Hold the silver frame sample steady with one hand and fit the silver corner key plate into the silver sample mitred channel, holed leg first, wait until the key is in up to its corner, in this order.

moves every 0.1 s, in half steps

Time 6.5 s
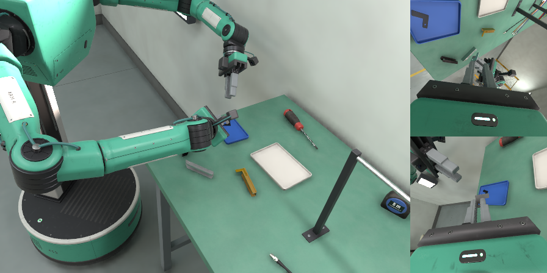C542 R519670457535541584565554447009e416635371 L526659471493556417539425447019e489633600

R478470473547498490500 L480518447463488522500
R476472475546498492500 L481516448463490522500
R476474475543498492500 L483512450466492522500
R478476479540498493500 L483508452470494520500
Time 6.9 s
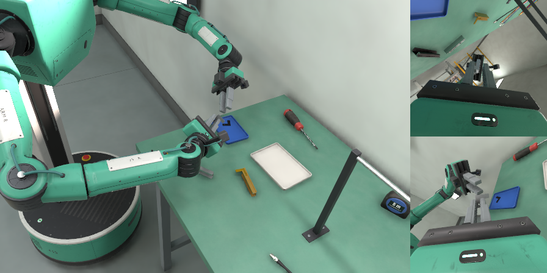C542 R514663450536508593569564467009e406651371 L522663459493530405557423471019e485650595

R482480487533498492500 L486502462475496516500
R487486498525498494500e495532514 L489498474480498513500
R493492502512498497500e503514510 L494496488
hold
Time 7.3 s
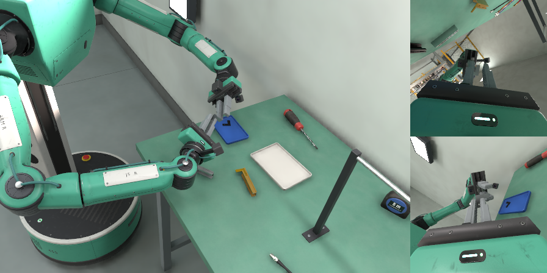C542 R512661448535490593572566480009e403658372 L520663452492516402564426483019e482660589

hold
hold
hold
R498498503
R498498506 L496496502
